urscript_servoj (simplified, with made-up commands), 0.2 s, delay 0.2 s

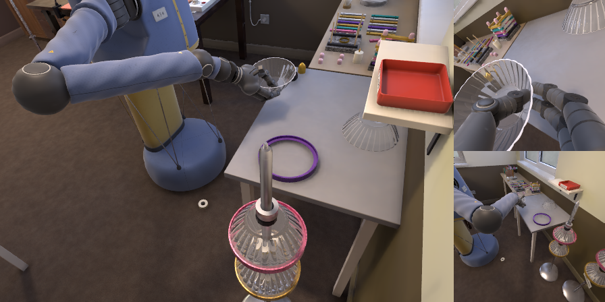R joints 98 61 -111 131 -22 -14 -139, 688 -84 838, 44 67 -59, 44 -74 -51, 0, tips 0 -8 176, 15 10 177, -15 10 178. Torso joints 525. Base. Camera 1082 -972 1500, -42 56 -71, 85 51 -10
servoj([1.7046, 1.0591, -1.9453, 2.2911, -0.3885, -0.2499, -2.4325])
rq_move(255)
set_thumb([0.000, -0.008, 0.176])
set_index([0.015, 0.010, 0.177])
set_middle([-0.015, 0.010, 0.178])
set_torso([0.525])
set_base([0.000, 0.000, 0.0000])

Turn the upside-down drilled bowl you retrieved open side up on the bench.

servoj([1.7193, 1.0134, -1.9518, 2.2818, -0.4546, -0.2959, -2.4223])
set_thumb([0.000, 0.018, 0.161])
set_index([0.015, -0.012, 0.167])
set_middle([-0.015, -0.013, 0.167])
set_base([0.000, 0.000, -0.0002])
